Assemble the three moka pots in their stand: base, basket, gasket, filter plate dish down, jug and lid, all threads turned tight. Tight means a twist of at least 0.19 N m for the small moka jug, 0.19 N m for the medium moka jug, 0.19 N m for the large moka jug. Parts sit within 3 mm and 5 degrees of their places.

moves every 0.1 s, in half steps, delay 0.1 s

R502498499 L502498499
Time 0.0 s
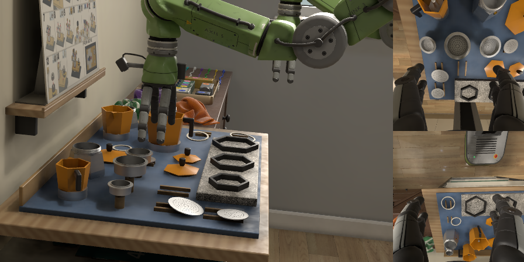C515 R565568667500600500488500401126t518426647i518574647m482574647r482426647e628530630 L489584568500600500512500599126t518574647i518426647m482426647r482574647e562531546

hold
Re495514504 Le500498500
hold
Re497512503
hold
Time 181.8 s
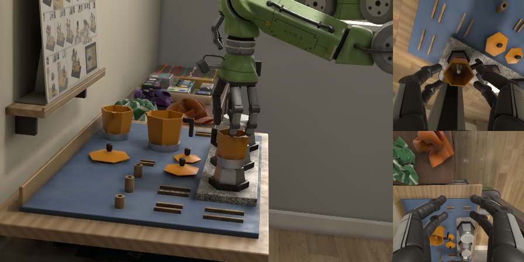C515 R534560721500600499599500489045t519470647i518531646m482530647r482470646e589522673 L528582575500600500457500590063t519540646i518460647m482460646r482540647e601533554

L502498498500378500500
L502500498500376500500
L502500500502376500500
L502500500502378500500
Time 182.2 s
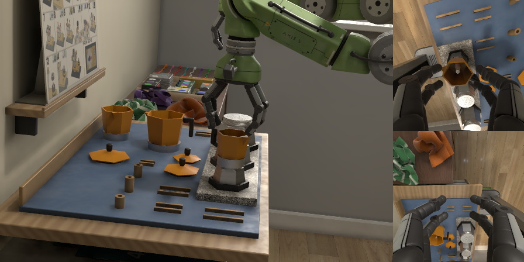C515 R534560721500600499599500489045t519470647i518531646m482530647r482470646e589522673 L528582576500600500403500525063t519540646i518460647m482460646r482540647e600538555

L502498498500378500500e494510501
L502498498500378500500e496500500
L502500498500378500500e498496500
L502500500500376500500
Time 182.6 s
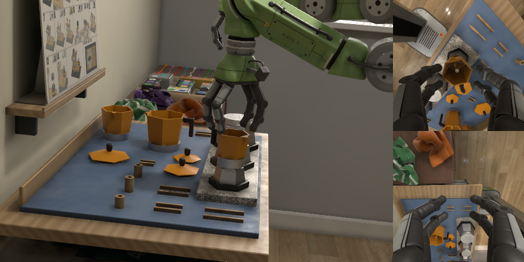C515 R534560721500600499599500489045t519470647i518531646m482530647r482470646e589522673 L528581576499600500419500441063t519540646i518460647m482460646r482540647e599541555

L502500500502376500500e496502500
L502498498502378500500e498498500
L502500498502378500500e500496500
L502500498500378500500e498500500
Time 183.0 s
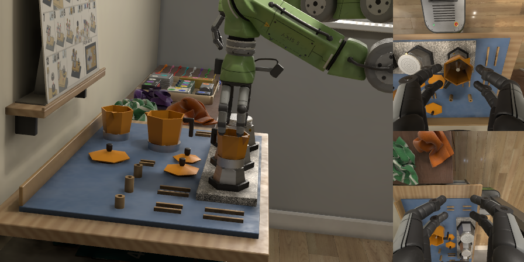C515 R534559721500600500599500489045t519470647i518531646m482530647r482470646e589522673 L528581576500600500494500400063t519540646i518460647m482460646r482540647e599541555

L502500498500376500500e498500500
L502498498500376500500e498500500
L502498500500378500500e498500500
L502500500502378500500e500500500
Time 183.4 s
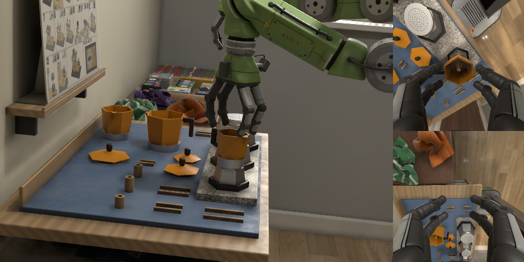C515 R534560721500600499599500489045t519470647i518531646m482530647r482470646e589522673 L528582576500600500573500432063t519540646i518460647m482460646r482540647e599541555

L502500500502378500500
L502500498500376500500e496512500
L502498498500378500500
L504500498500386500500
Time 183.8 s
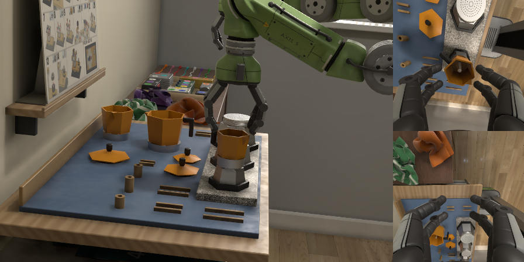C515 R534560721500600499599500489045t519470647i518531646m482530647r482470646e589522673 L527582576500600500599500513063t519540646i518460647m482460646r482540647e598543555

L502498500500426500500
hold
L502498498500496500500
hold
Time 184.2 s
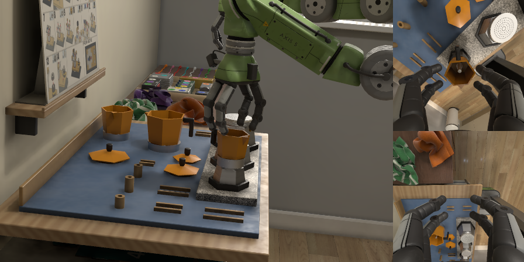C515 R534560721500600499599500489045t519470647i518531646m482530647r482470646e589522673 L528581576500600500578500563063t519540646i518460647m482460646r482540647e597545556

L502500498
hold
L502506500t500495500i500505500m500505500r500495500
L502518500
L502526498t500495500i500505500m500505500r500495500
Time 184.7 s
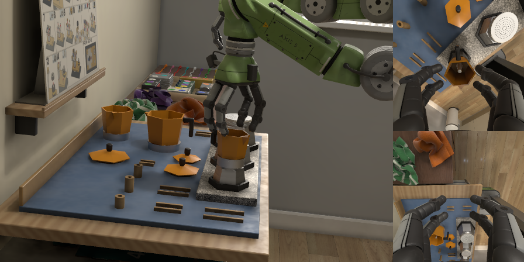C515 R534560721500600499599500489045t519470647i518531646m482530647r482470646e589522673 L528583576500600500578500563059t519537646i518463647m482463646r482538647e597546556

L502524498t500496500i500505500m500505500r500495500
L502520498t500496500i500505500m500505500r500499500
Lt500501500i500505500m500505500r500501500
L502506498i500505500m500505500
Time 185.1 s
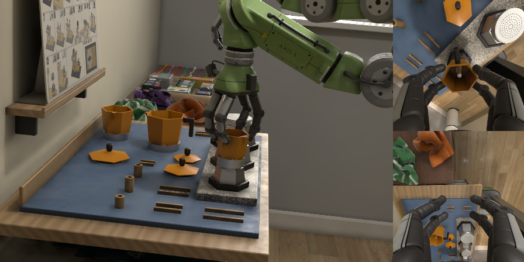C515 R534560721500600499599500489045t519470647i518531646m482530647r482470646e589522673 L528587576500600500578500563049t519533646i518468647m482468646r482535647e598549555

L502504498i500505500m500505500
L502504498i500505500m500505500
L502502500i500501500m500501500r500499500
L502502500500524502500t500489499i500515496m500514496r500483497
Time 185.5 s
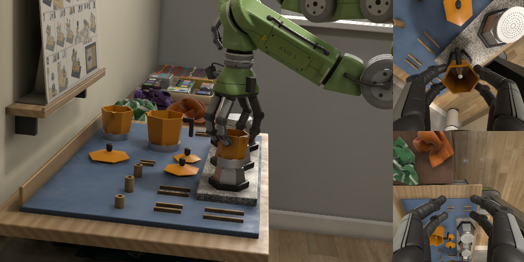C515 R534560721500600499599500489045t519470647i518531646m482530647r482470646e589522673 L528588576500600500578500563047t519535646i518473647m482473647r482536647e598549555

L502500500500568500500t500478495i500529489m500529489r500468491
L502498500500600500500t500471490i500539480m500539481r500459483
L502498498500612500500i500539481m500538482r500460484
L502498498500614500500t499474491
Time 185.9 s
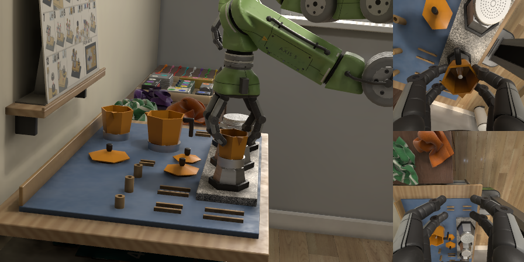C515 R534560721500600499599500489045t519470647i518531646m482530647r482470646e589522673 L528589576500600500598500517040t519531646i518475646m482475646r482532646e598548555

L502498498500614500500
L502498498500612500500
L502498498500612500500
L502498498500614500500
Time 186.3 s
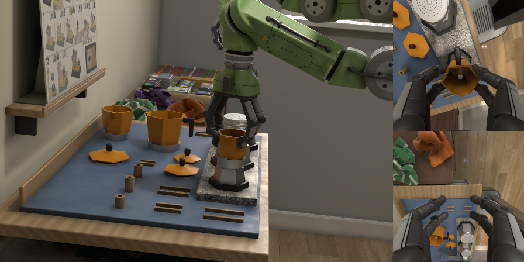C515 R534560721500600499599500489045t519470647i518531646m482530647r482470646e589522673 L528589576500600500580500440040t519531646i518475646m482475646r482532646e599545555

L502498496500614500500
L502498496498614502500
L502498496498612502500
L502498496498612502500i500537482
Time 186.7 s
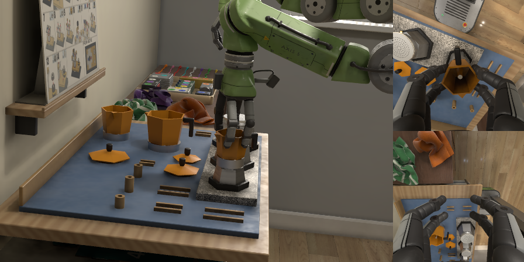C515 R534560721500600499599500489045t519470647i518531646m482530647r482470646e589522673 L528589576500600501511501401040t519531646i518475646m482475646r482532646e600542555

L502498496498614500500
L500498496496614502500
L500498496498614502500
L500498496498612502500
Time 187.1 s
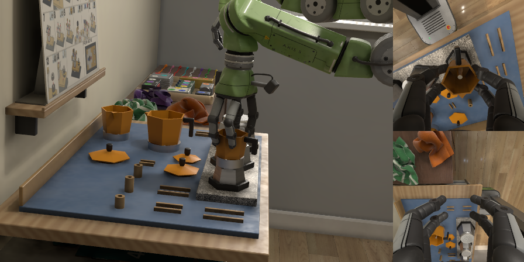C515 R534560721500600499599500489045t519470647i518531646m482530647r482470646e589522673 L528589576501600501436501423040t519531646i518475646m482475646r482532646e601538555

L500498496498614504500
L500498498498614504500
L500498496498612504500
L498498498498588504500
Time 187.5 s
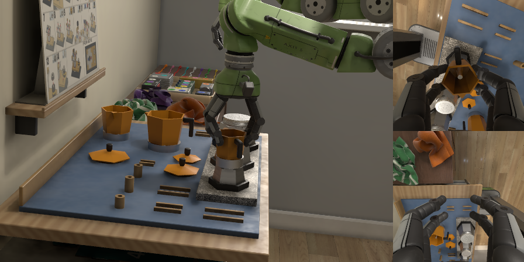C515 R534560721500600499599500489045t519470647i518531646m482530647r482470646e589522673 L528589576501600501400501494040t519531646i518475646m482475645r482532646e601535554

L498498498498546502500
L498498498498514502500
hold
hold
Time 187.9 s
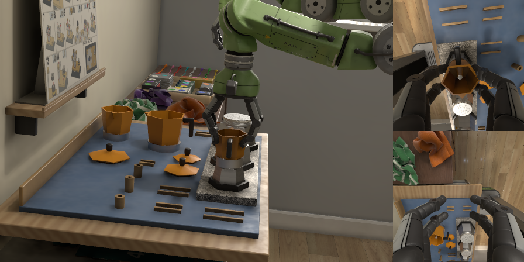C515 R534560721500600499599500489045t519470647i518531646m482530647r482470646e589522673 L528589576501600500403501524040t519531646i518475646m482475645r482532646e601533554

L500498498500516504500
L500498498500532504500
L498498498500538502500e502506500
L498498498500538502500
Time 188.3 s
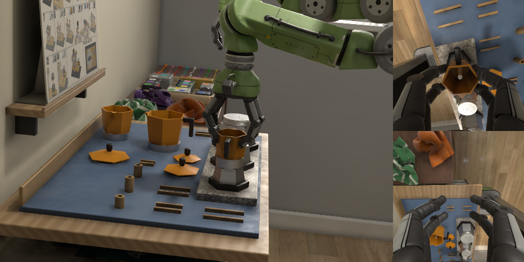C515 R534560721500600499599500489045t519470647i518531646m482530647r482470646e589522673 L528589576501600500408501538040t519531646i518475646m482475645r482532646e601533554

L498498498498540502500
L500498500498540504500
L500498500500540504500
L498498498500540502500
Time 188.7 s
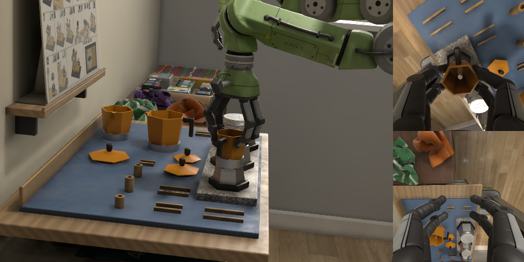C515 R534560721500600499599500489045t519470647i518531646m482530647r482470646e589522673 L528589576501600500422500563040t519531646i518475646m482475645r482532646e601533554

L498498498500540502500
L500498500500540502500
L500498500500540502500t499474491r501461484
L498498500500540502500m501536484r501461484
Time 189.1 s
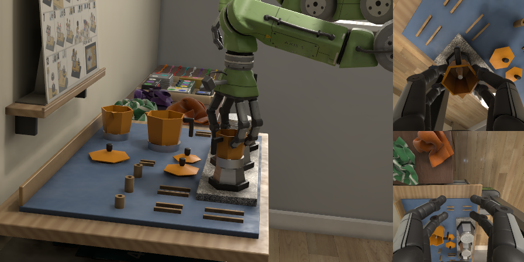C515 R534560721500600499599500489045t519470647i518531646m482530647r482470646e589522673 L528589576501600500443501582040t519531646i518475646m482475645r482532646e601532554

L500498500500540502500
L500498500502542502500
L500498500502542502500
L500498500500540502500
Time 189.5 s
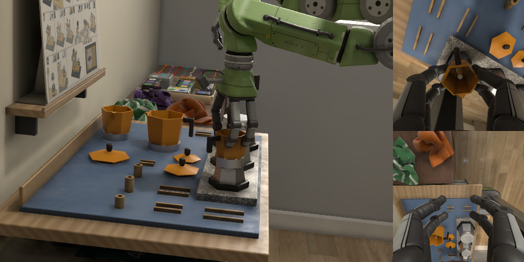C515 R534560721500600499599500489045t519470647i518531646m482530647r482470646e589522673 L528589576501600500468500595040t519531646i518475646m482475645r482532646e601530554

L500496500500532504500
L500496500500522502500
L502500500500490500500
Li501538483m501536484r501460484
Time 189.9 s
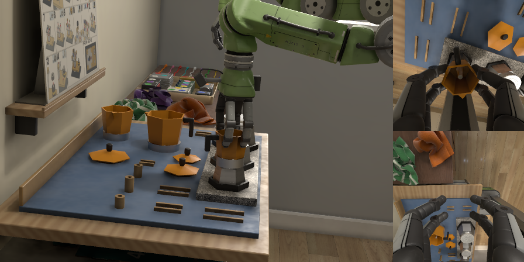C515 R534560721500600499599500489045t519470647i518531646m482530647r482470646e589522673 L528589576501600499484501599040t520531646i518475646m482475645r482532646e601530554

hold
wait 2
L502498498t499486497i501520494m501520494r501479495
L502496498t500501500i500501500m500501500r500499500
Li500499500m500499500r500501500e498506500
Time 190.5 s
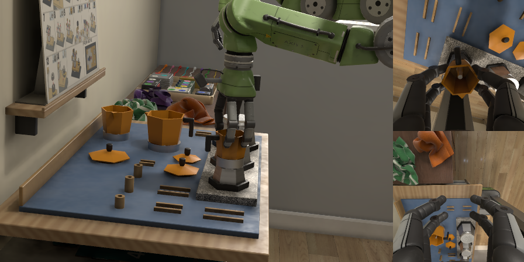C515 R534560721500600499599500489045t519470647i518531646m482530647r482470646e589522673 L528589576501600499478501598041t519531646i518474646m482475646r482532646e601530554

L502494500t500501500i500499500m500499500r500501500
L502492500t500501500i500499500m500499500r500501500
L502490500t500502500i500498500m500499500r500502500
L502484498t500506500i500490500m500490500r500506500
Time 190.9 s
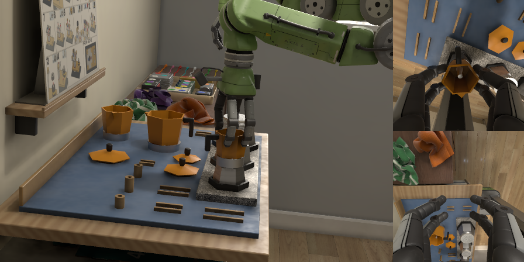C515 R534559721500600500599500489045t519470647i518531646m482530647r482470646e589522673 L528588576501600500478501598047t519534646i518472647m482472646r482535646e601531554

L502478498t499507500i500489500m500488500r500506500
L502480498t499504500i500492500m500488500r500504500
L502484500t499499500i500497500m500494500r500499500
Lm500500501
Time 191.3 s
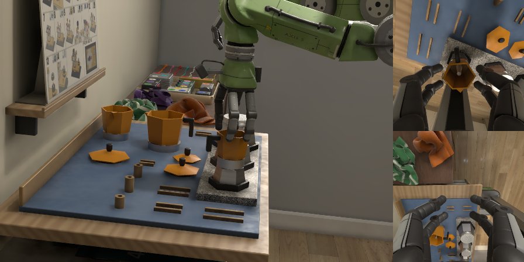C515 R534560721500600499599500489045t519470647i518531646m482530647r482470646e589522673 L528584576500600500478500598062t518540646i518462647m482460646r482540646e601529554

Lm500502500
hold
Lm500502500
Lm500501500
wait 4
R484506484500512500500t500498500i500502500m500502500r500498500 L498476496
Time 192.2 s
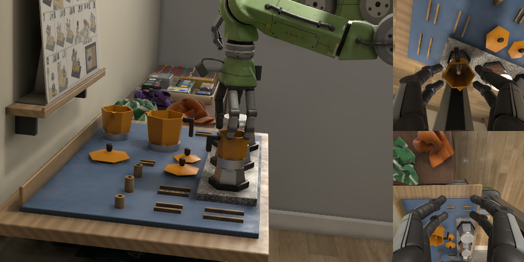C515 R534560721500600499599500489045t519470647i518531646m482530647r482470646e589522673 L528583576501600500478501598060t518538646i518462647m482462647r482538647e601529554

R462516466500526502500t500493500i500507500m500507500r500492500 L485454496
R437528447500542504500t500487500i500513500m500513500r500487500e477528489 L445450492500498500500
R420538433500554504500t500484500i500517500m500517500r500483500e470524485 L408458485500494500500
R406544424500560504500t500487500i500514500m500514500r500486500e462526484 L394464458500492500500
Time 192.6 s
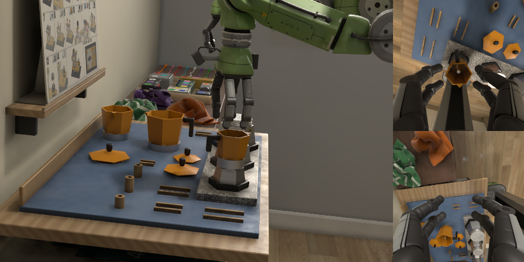C515 R527563715499600500596501473058t519463647i518537647m482536647r482464647e586526672 L523577575501600500477500597060t518538646i518462647m482462647r482538647e596527556

R400546421498564504500 L405470429500490500500
R402544421499564506500 L440470400500488502500
R406540421499566506500 L473468378500486502500
R410540418497566506500 L499468369500486502500
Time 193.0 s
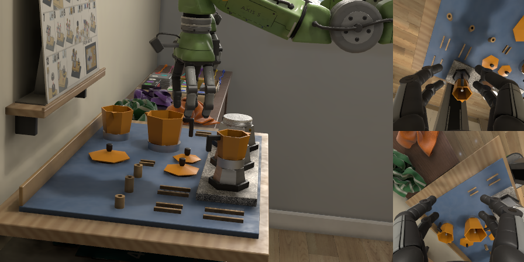C515 R506573700497600500575502434084t519450647i518550647m482550647r482450647e576532669 L504570562501600500471500596060t518538646i518462647m482462647r482538647e579524556

R408540418497564508500 L505468369498486502500
R404542421497564508500 L507468372498486502500
R404544423497564506500 L506472380498486500500
R404544425495564507500 L506476397498488500500
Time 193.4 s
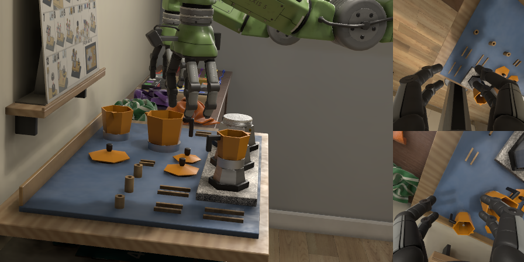C515 R487582683494600501538503408084t519450647i518550647m482550647r482450647e564537665 L504564535500600501461499592060t518538646i518462647m482462647r482538647e576522550

R411542430495560509500 L506480419498490500500
R423534443497550508500 L509486441
R439526459497536506500 L508488463498496500500
R457520481498520504500 L506492483
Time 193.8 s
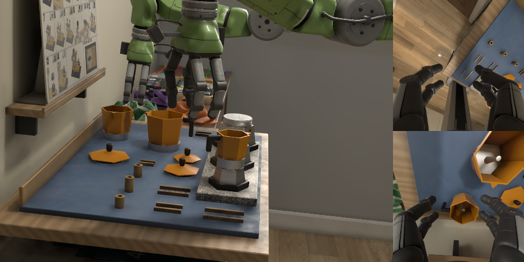C515 R468591668491600502497501400084t519450647i518550647m482550647r482450647e550533659 L504560517500600501454499589060t518538646i518462647m482462647r482538647e574519544

R473514497498508504500
R487508506 L504500502
Re494492503 Le492514497
R500500502
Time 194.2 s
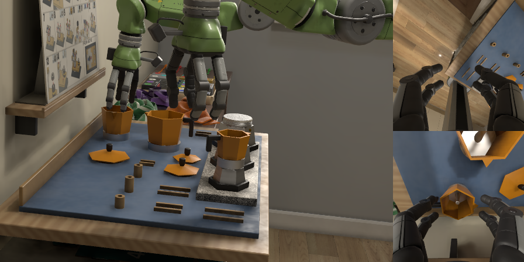C515 R461594666490599501488500401084t519450647i518550647m482550647r482450647e544528658 L505559515500600500454500589060t518538646i518462647m482462647r482538647e573519544

R502498500500500500500 L502498502500500500500
R502496500
hold
hold
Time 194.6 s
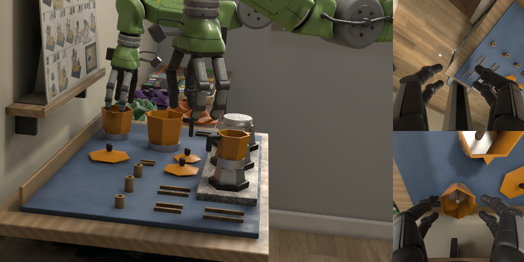C515 R460594666490599501488500401084t519450647i518550647m482550647r482450647e544527659 L505559515500600500454500589060t518538646i518462647m482462647r482538647e573520543

hold
hold
hold
R504498504 L502498502
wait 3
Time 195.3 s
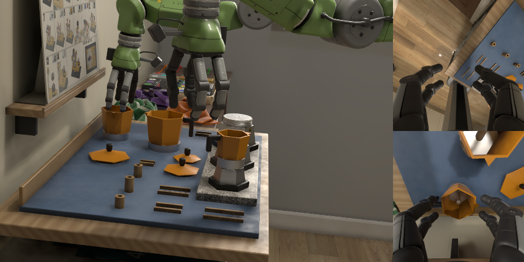C515 R460594666490599501488500401084t519450647i518550647m482550647r482450647e544527659 L505559515500600500454500589060t518538646i518462647m482462647r482538647e573520543

R498508502
R494518503
R496526502
R498526502
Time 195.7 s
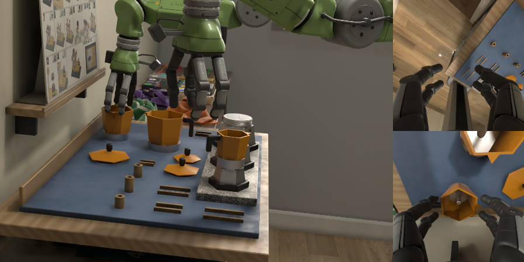C515 R459597667490599501488500401084t519450647i518550647m482550647r482450647e543526659 L505559515500600500454500589060t518538646i518462647m482462647r482538647e573520543

R502522502
R502514500
R502506500 L504498502
hold
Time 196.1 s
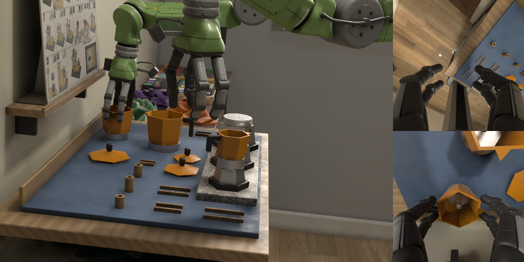C515 R459602667490599501488500401084t519450647i518550647m482550647r482450647e541525659 L505559515500600500454500589060t518538646i518462647m482462647r482538647e573520543

R504500502
hold
Rt500504500i500497500m500498500r500503500
Rt500507500i500495500m500496500r500505500
